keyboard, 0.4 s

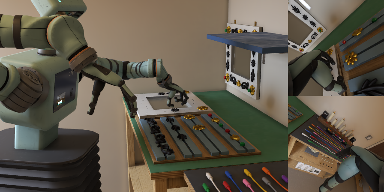R -80 232 787, 0 100 0, 98 0 -21, 81, tips 13 -10 103, 18 89 104, 3 90 105. L 130 431 1500, 0 100 0, -89 0 -46, 23, tips 13 -15 91, 14 -64 91, 5 -36 62. Base. Camera 495, -1 24 97, 100 3 0

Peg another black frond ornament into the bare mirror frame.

L> a3 s104 e15
